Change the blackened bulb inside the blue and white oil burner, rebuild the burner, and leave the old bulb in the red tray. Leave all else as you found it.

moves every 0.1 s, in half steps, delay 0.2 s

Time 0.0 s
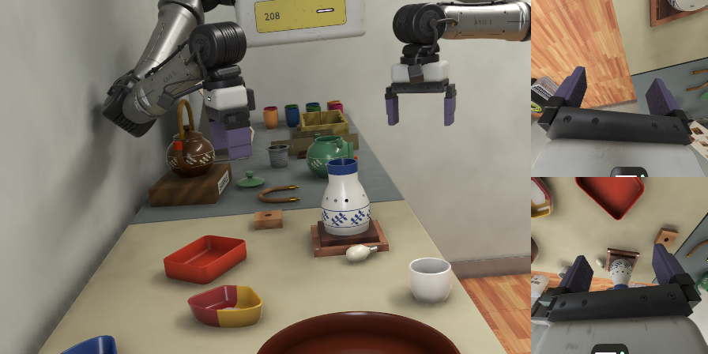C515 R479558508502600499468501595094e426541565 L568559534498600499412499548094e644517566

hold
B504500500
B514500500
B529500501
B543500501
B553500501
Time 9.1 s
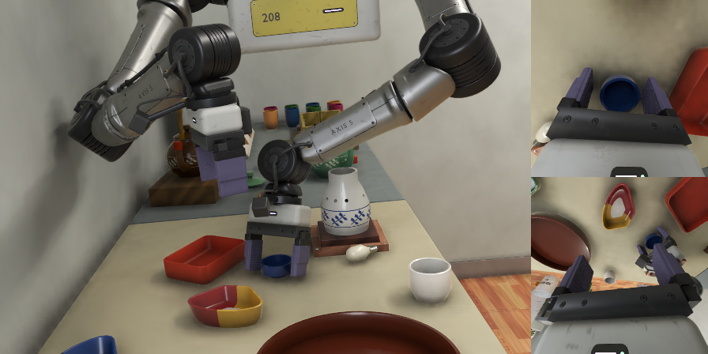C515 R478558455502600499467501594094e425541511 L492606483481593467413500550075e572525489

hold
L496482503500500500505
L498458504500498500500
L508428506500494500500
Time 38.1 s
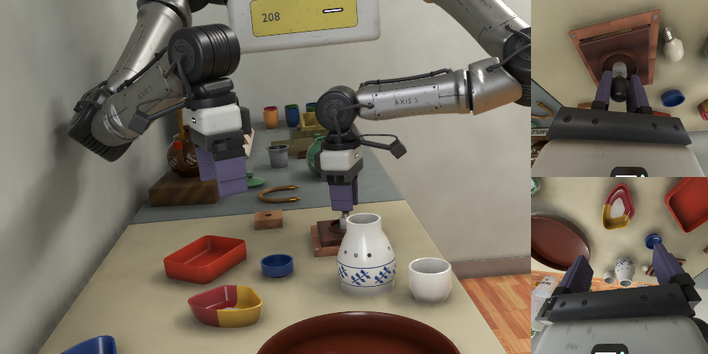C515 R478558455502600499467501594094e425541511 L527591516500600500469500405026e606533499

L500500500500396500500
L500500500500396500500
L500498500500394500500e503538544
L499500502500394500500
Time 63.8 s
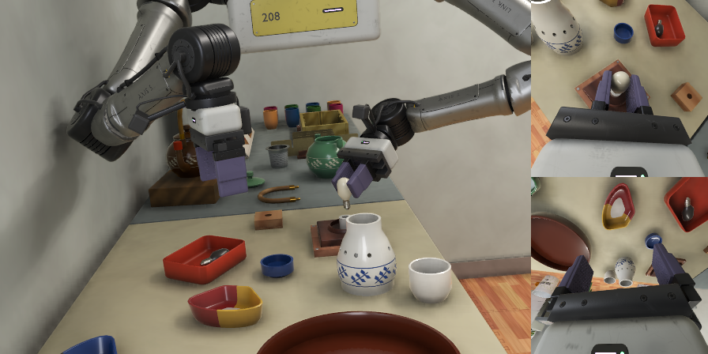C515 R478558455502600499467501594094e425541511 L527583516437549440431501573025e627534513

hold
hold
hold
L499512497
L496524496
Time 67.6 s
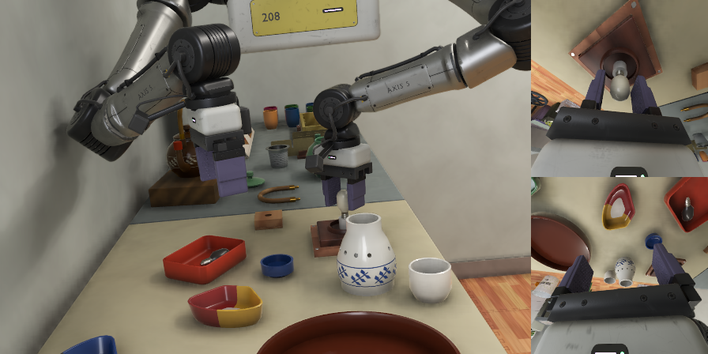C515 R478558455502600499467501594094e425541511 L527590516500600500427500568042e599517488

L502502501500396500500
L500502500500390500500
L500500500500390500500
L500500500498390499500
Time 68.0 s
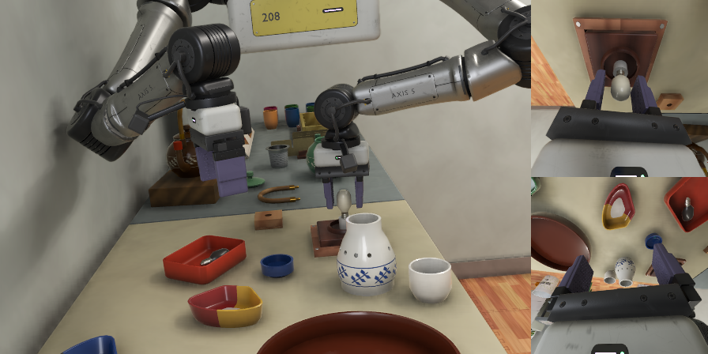C515 R478558455502600499467501594094e425541511 L527590516500600501400500509042e603525493

L500500500498390499500
L499500502500392500500
L500500500500392500500
L500502500500390500500
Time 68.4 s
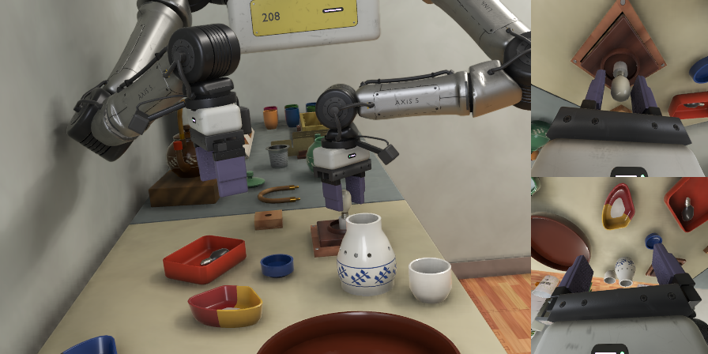C515 R478558455502600499467501594094e425541511 L527590516500600500424500434042e607535501

L500502500500390500500e503542542
L500500500500390500500
L500500500500390500500
L500500500500390500500
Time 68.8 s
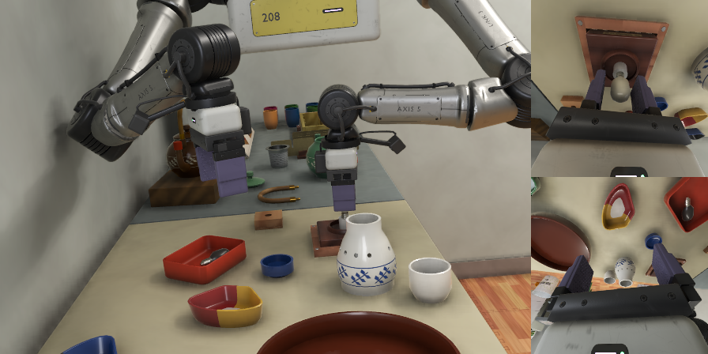C515 R478558455502600499467501594094e425541511 L527590516500600500495500400042e609545511

L497500501500390500500
L497500501500390500500
L500500500500390500500
L500500500500390500500
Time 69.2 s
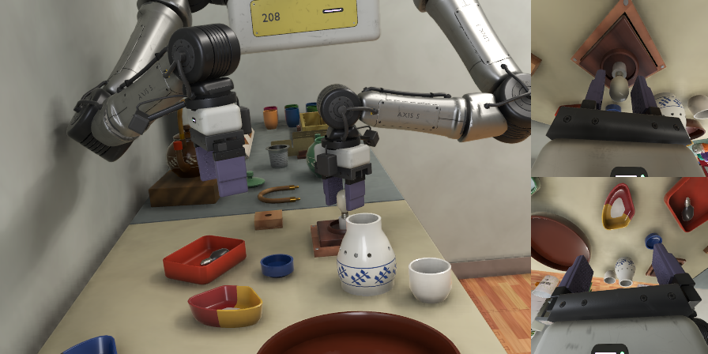C515 R478558455502600499467501594094e425541511 L527590516499600500561501421042e608554522

L500500500500390500500e478536561
L500502500501392498500
L500500500501390498500
L499500502498390499500
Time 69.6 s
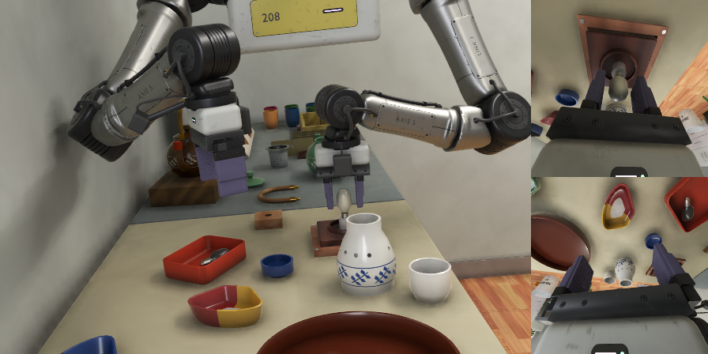C515 R478558455502600499467501594094e425541511 L527590516499600500600501500042e605563535

L499500502498404499500e467526562
L500500500500424500500
L501500498500452500500
L500500500498478499500
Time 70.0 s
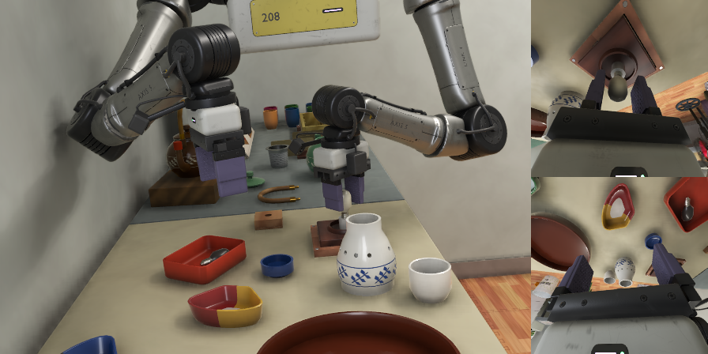C515 R478558455502600499467501594094e425541511 L527590517500600500579500562042e597570549

L500500500
hold
L500500500500502500481
L500500500
hold
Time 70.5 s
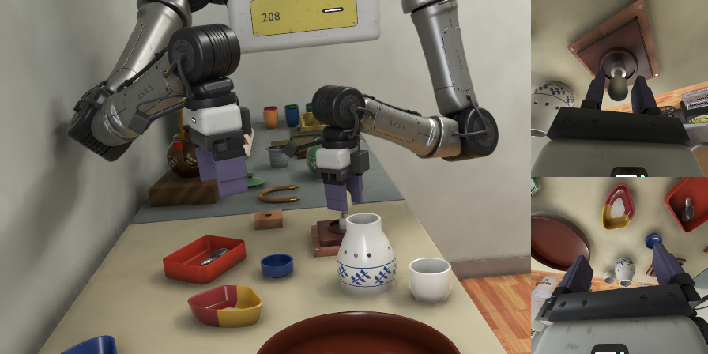C515 R478558455502600499467501594094e425541511 L527590516500600500563500578042e595571554

hold
hold
hold
hold
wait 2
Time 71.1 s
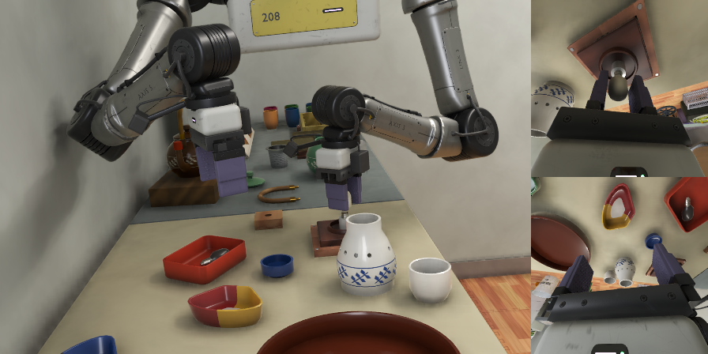C515 R478558455502600499467501594094e425541511 L527590516500600500563500578030e595571554

hold
L500500500500500500497
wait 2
L500500500500522500500
L500500500500548500500
L500500500500576500500e532478445
L500500500500598500500
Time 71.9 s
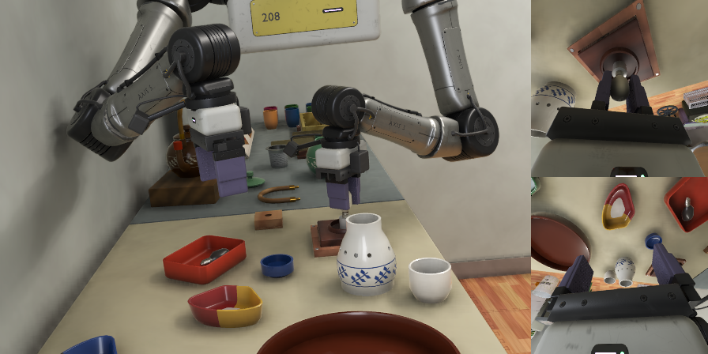C515 R478558455502600499467501594094e425541511 L527590516500600500567500574025e595571552

L501500498500608500500
L500500500500610500500
L500500500500610500500
L500500500500610500500
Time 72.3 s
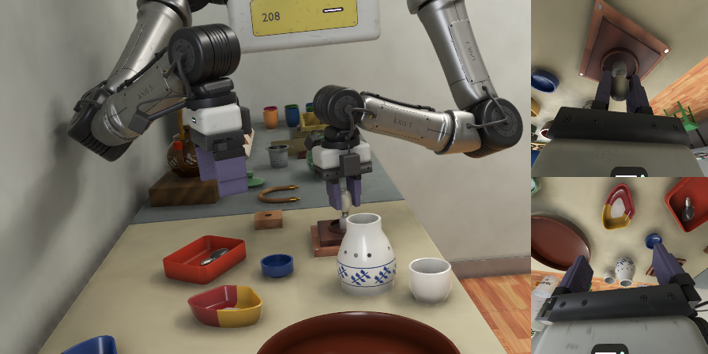C515 R478558455502600499467501594094e425541511 L527590516500600500599500517025e602565540

L500500500500608500500e518456433
L500500500500610500500
L500500500500610500500
L500500500500610500500
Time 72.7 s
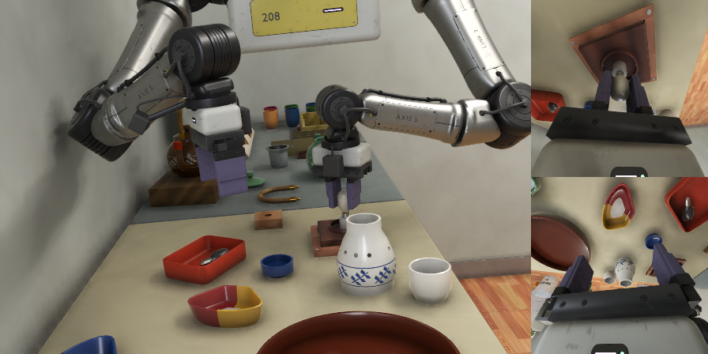C515 R478558455502600499467501594094e425541511 L527590516500600500580500441025e607557526

L500500500500608500500
L500500500500608500500
L500500500500610500500
L500500500500610500500
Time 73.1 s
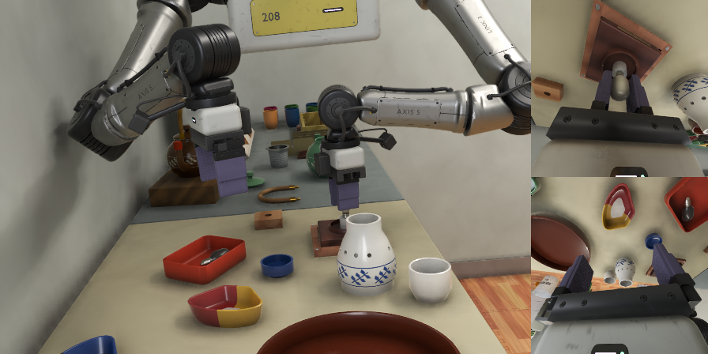C515 R478558455502600499467501594094e425541511 L527591516500600500513500401025e609548514

L500500500500610500500
L500500500500610500500
L498500499500610500500
L498500499500610500500
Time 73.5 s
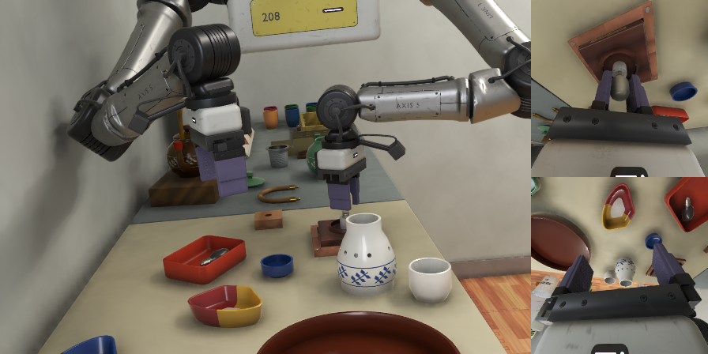C515 R478558455502600499467501594094e425541511 L527591516500600500437500422025e608538504

L498500499500608500500
L500500500500608500500
L500500500500610500500
L500500500500610500500e471442461
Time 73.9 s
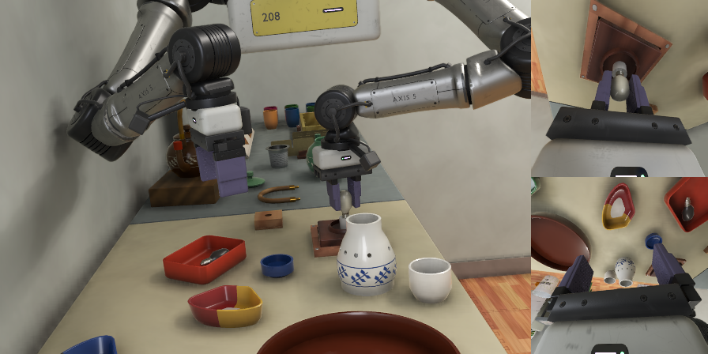C515 R478558455502600499467501594094e425541511 L527591516500600500400500491025e604528495

L500500500500610500500
L500500500500610500500
L500500500500610500500
L500500500500610500500
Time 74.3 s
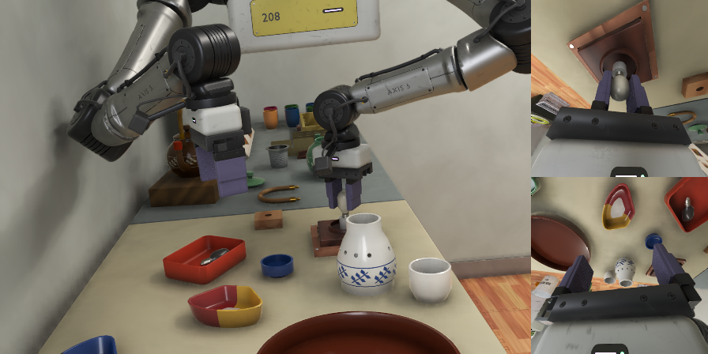C515 R478558455502600499467501594094e425541511 L527591516500600500424500565025e598517487

L500500500500610500500
L499500502500606500500
L499500502500586500500
L499500502500562500500
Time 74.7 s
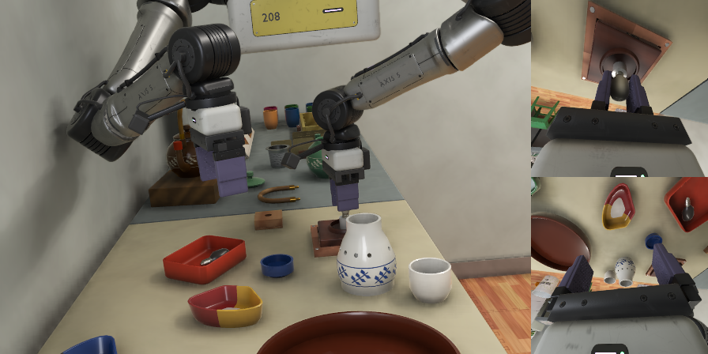C515 R478558455502600499467501594094e425541511 L527591516500600500495500600025e590505482

L500500500500534500500
hold
L500500500500502500500
hold
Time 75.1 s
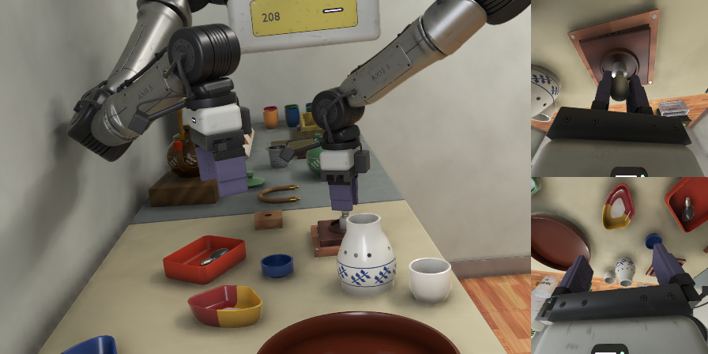C515 R478558455502600499467501594094e425541511 L527591516500600500541500591025e583498479

L500500500500500500510
hold
hold
hold
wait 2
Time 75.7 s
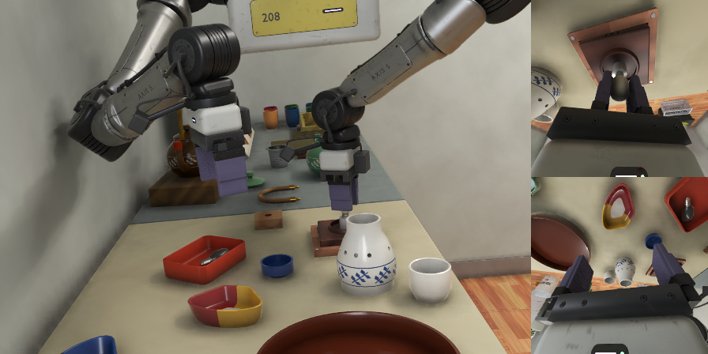C515 R478558455502600499467501594094e425541511 L527591516500600500543500590025e583497479

L500500500500496500500
L500500500500478500500e518518505
L500500500500454500500
L500500500500426500500
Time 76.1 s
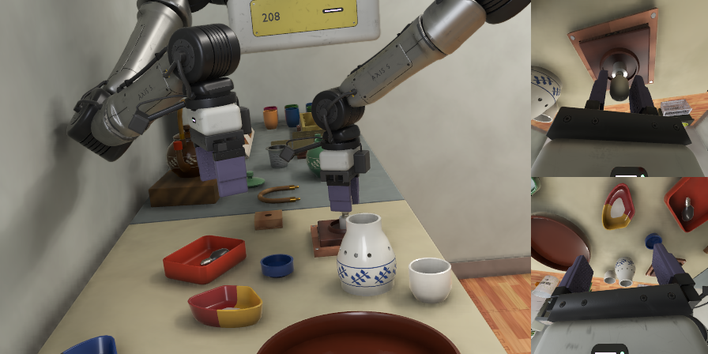C515 R478558455502600499467501594094e425541511 L527591516500600500542500591035e583497479

L500500500500404500500
L500502500500392500500
L500502500500392500500
L500500500500392500500
